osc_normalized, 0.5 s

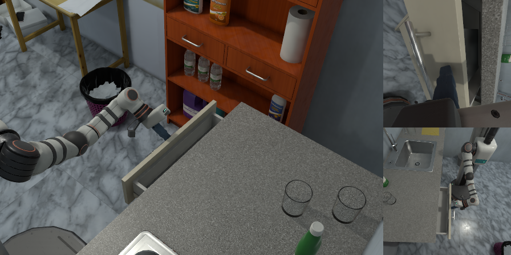R 573 -267 841, 14 -77 -62, 12 -60 79, 0. Camera -204 -977 2035, 54 42 -73, 63 -78 2

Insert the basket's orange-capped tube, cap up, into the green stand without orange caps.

[0.001, -0.581, -0.038, -0.515, -0.104, 0.037, 1.00]
